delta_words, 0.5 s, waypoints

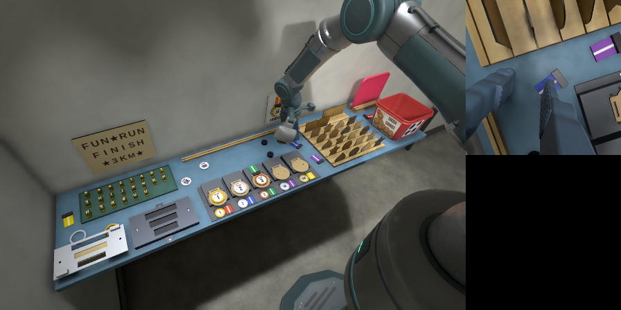R 259 696 754, 27 96 1, -16 6 -99, 39. Base. Camera 733, 0 73 68, 100 0 0

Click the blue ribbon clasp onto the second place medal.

R left 5 near 20 cw 34 tipleft 17 B500500500
